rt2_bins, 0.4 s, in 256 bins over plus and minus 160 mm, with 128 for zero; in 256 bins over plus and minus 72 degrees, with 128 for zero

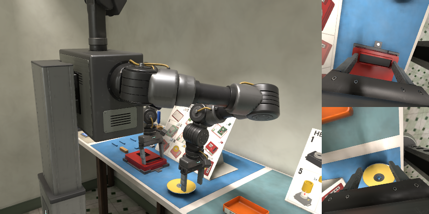R 325 -205 54, 0 5 -100, -100 -9 0, 76. L 329 90 46, 2 -17 -98, -100 -9 -1, 95. Base. Camera -322 -976 622, 53 81 -25, 84 -54 1

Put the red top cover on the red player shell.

0 128 128 128 128 128 128 79 128 128 128 128 128 128 0 128 128 128
